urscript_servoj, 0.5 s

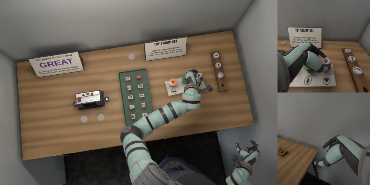R joints 8 5 -51 123 -5 -104 139, 379 -2 937, 50 50 -71, 70 -71 0, 32, tips 13 9 104, 12 70 106, 6 37 62. L joints 16 35 -22 98 16 -77 141, 544 316 867, 61 -29 -73, -38 -92 6, 14, tips 13 -20 104, 13 -56 105, 6 -37 57. Torso joints 312. Base. Camera 88 309 2205, 17 14 -98, 57 -82 -2
servoj([0.1390, 0.0944, -0.8932, 2.1415, -0.0922, -1.8139, 2.4321]) # right
rq_move(154) # right
set_thumb([0.013, 0.009, 0.104]) # right
set_index([0.012, 0.070, 0.106]) # right
set_middle([0.006, 0.037, 0.062]) # right
servoj([0.2875, 0.6090, -0.3883, 1.7077, 0.2761, -1.3354, 2.4595]) # left
rq_move(210) # left
set_thumb([0.013, -0.020, 0.104]) # left
set_index([0.013, -0.056, 0.105]) # left
set_middle([0.006, -0.037, 0.057]) # left
set_torso([0.312])
set_base([0.000, 0.000, 0.0000])

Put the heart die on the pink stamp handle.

rq_move(153) # right
set_index([0.013, 0.070, 0.106]) # right
servoj([0.2873, 0.6094, -0.3858, 1.7116, 0.2795, -1.3399, 2.4578]) # left
rq_move(200) # left
set_thumb([0.012, -0.017, 0.104]) # left
set_index([0.013, -0.059, 0.106]) # left
set_middle([0.005, -0.037, 0.056]) # left
set_base([0.000, 0.000, -0.0003])
